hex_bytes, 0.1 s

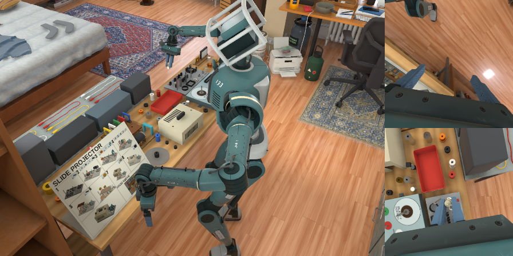R -152 1020 1726, -18 94 -29, -86 -1 51, 15. L -166 1050 708, 0 100 0, -2 0 -100, 110. Base. Camera 1201, -1 67 75, 100 1 0

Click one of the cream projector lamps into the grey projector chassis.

800800800800800800FFF8008008008008008000007BA79B7EE
